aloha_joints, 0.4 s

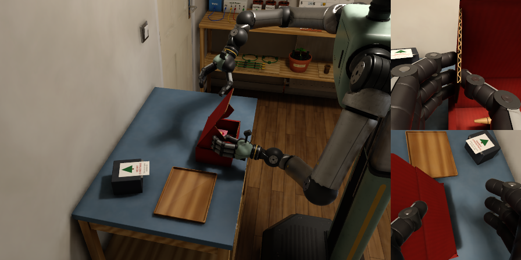R joints 69 48 -67 113 -53 -6 150, 571 -34 294, 32 68 -66, 94 -19 27, 70, tips 0 -45 145, 23 43 147, 0 43 146, -23 43 146. L joints 16 27 -86 92 77 -7 113, 527 91 124, 99 -9 10, -8 -99 -6, 0, tips 0 9 144, 23 -6 145, 0 -6 145, -23 -5 146. Torso joints 856. Base. Camera 363 1121 977, 19 -77 -61, -97 -23 -1
[0.272, 0.467, -1.498, 1.605, 1.348, -0.116, 1.969, 0.00, 0.000, 0.009, 0.144, 0.023, -0.006, 0.145, 0.000, -0.006, 0.145, -0.023, -0.005, 0.146, 1.196, 0.834, -1.167, 1.964, -0.919, -0.102, 2.613, 0.55, 0.000, -0.045, 0.145, 0.023, 0.043, 0.147, 0.000, 0.043, 0.146, -0.023, 0.043, 0.146, 0.856, 0.000, 0.000, 0.000]

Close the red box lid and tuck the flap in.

[0.271, 0.466, -1.500, 1.603, 1.350, -0.110, 1.969, 0.00, 0.000, -0.020, 0.126, 0.023, 0.011, 0.137, 0.000, 0.008, 0.138, -0.023, 0.008, 0.140, 1.301, 0.568, -1.252, 1.798, -1.101, -0.065, 2.605, 0.56, 0.000, -0.046, 0.145, 0.023, 0.043, 0.147, 0.000, 0.043, 0.146, -0.023, 0.043, 0.146, 0.856, 0.000, 0.000, 0.000]
